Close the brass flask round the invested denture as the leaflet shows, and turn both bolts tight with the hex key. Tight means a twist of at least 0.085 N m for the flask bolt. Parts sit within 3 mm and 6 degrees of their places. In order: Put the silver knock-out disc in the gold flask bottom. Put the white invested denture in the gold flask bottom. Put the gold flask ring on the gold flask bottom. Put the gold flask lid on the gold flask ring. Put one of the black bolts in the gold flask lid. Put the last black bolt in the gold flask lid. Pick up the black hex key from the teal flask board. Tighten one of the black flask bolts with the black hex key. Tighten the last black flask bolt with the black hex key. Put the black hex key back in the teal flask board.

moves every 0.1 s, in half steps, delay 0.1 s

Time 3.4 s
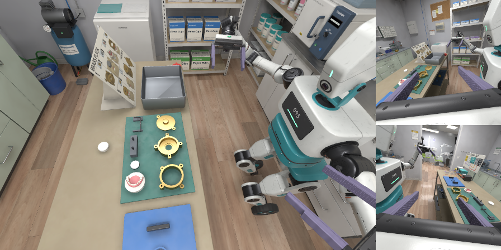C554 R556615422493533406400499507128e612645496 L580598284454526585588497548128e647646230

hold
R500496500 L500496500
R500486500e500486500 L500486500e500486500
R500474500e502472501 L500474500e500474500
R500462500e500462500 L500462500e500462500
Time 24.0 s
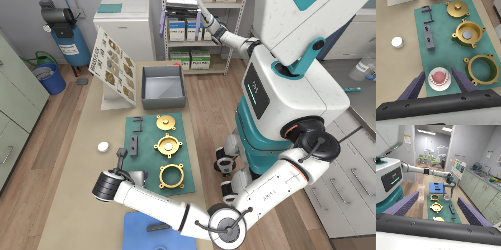C554 R498579419493533406400499507128e555610493 L455670313498590543600500507082e529614263

L500510500
hold
hold
L500500500500500500494
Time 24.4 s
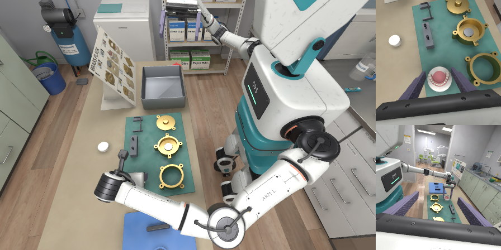C554 R498579420493533406400499507128e555610493 L455672313497590543600500506082e529615263

hold
L500500500500500500494
hold
L500500500500500500494
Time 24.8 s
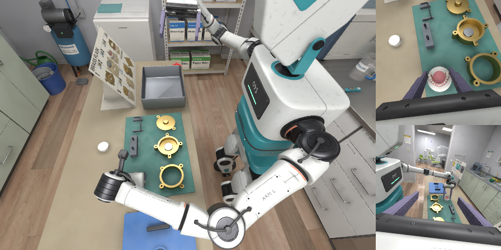C554 R498579420493533406400499507128e555610493 L455672313498590543600500506070e529615263

hold
hold
hold
L500482500
L500460500
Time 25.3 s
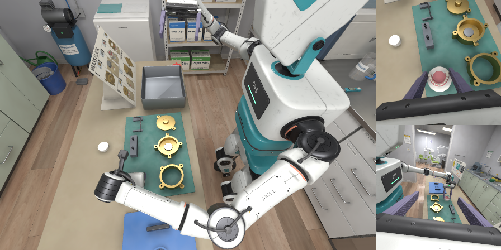C554 R498579419493533406400499507128e555610493 L456670313498590543600500506070e529614263

L500440500
L500432500500494498500
L500454500501464484500
L500482500502434468500
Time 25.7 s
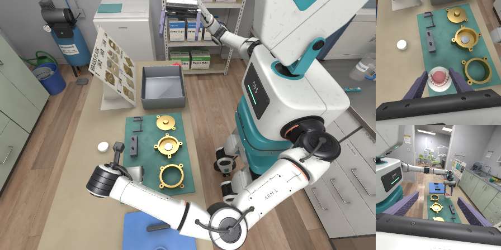C554 R498579420493533406400499507128e555610493 L456658313497590542598494519070e528609262

L500496500504422462500
L500496500504420462500
L500496500502420462500
L500496500502420462500
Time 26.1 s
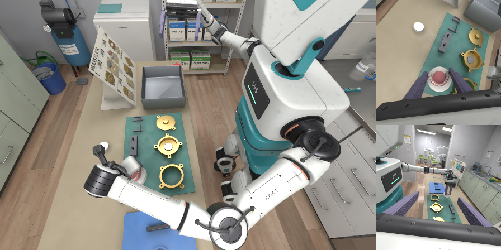C554 R498579419493533406400499507128e555610493 L455657313498590543564468570070e528608262

L500498500502420462500
L500496500502420462500
L500496500502420462500
L502496502500426466500
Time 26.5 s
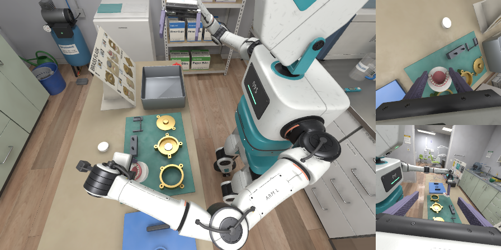C554 R498579419493533406400499507128e555610493 L455657313497590543501457590070e528608262

L511498515495454484500
L522500529490484501500
L535504544483496513500
L542504557479500519500
